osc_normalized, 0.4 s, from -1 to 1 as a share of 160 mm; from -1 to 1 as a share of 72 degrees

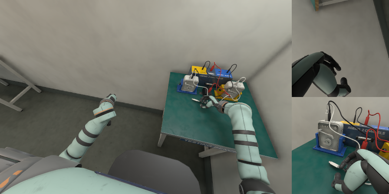R 527 -209 825, 4 62 -78, 100 -6 0, 5, tips 14 27 90, 15 52 91, 6 36 62. L 401 340 879, 27 82 -51, -91 38 14, 12, tips 14 -22 90, 14 -57 92, 5 -36 62. Base. Head 14 49. Camera 121 18 1380, 56 16 -81, 24 -97 -3

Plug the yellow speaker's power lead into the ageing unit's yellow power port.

[0.077, -0.071, 0.013, 0.013, 0.003, -0.181, 0.88, 0.000, 0.000, 0.000, 0.000, 0.000, 0.000, 0.000, 0.000, 0.000, 0.000, 0.000, 0.000, 0.000, 0.000, 0.000, 0.70, 0.000, 0.000, 0.000, 0.000, 0.000, 0.000, 0.000, 0.000, 0.000, 0.000, 0.000, 0.000, 0.000, 0.000]
